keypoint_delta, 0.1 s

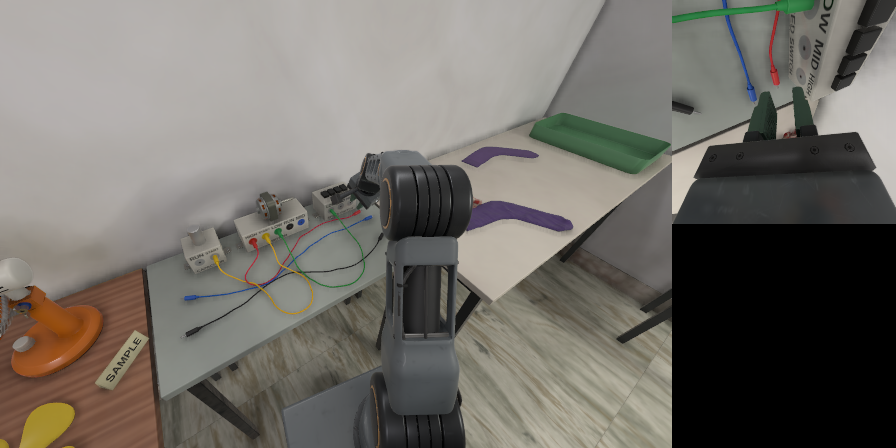R 74 508 658, -15 88 46, -61 -45 66, 23. Base. Camera 589, 0 68 73, 100 0 0

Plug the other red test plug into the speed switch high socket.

R497505512497502490503509485 B500500500
